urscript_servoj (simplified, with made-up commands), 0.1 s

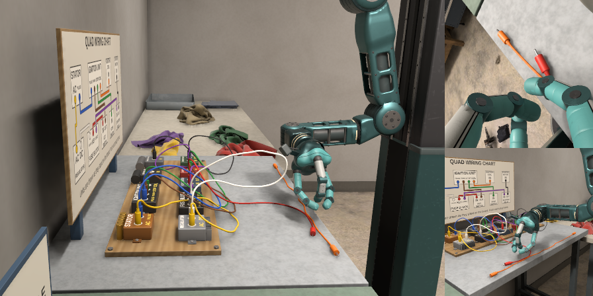R joints 0 -22 108 84 -95 86, 221 213 947, -8 70 -71, 7 -71 -71, 15, tips 0 15 130, 14 8 153, -14 8 152. Torso joints 811. Base. Camera 551 1150 1310, -10 -97 -24, -100 9 3
servoj([-0.0078, -0.3810, 1.8766, 1.4733, -1.6643, 1.4925])
rq_move(230)
set_thumb([0.000, 0.015, 0.130])
set_index([0.014, 0.008, 0.153])
set_middle([-0.014, 0.008, 0.152])
set_torso([0.811])
set_base([0.000, 0.000, 0.0000])

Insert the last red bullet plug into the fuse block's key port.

servoj([-0.0241, -0.3896, 1.8741, 1.4762, -1.6414, 1.4842])
set_index([0.014, 0.008, 0.152])
set_middle([-0.014, 0.008, 0.151])
set_base([0.000, 0.000, 0.0002])
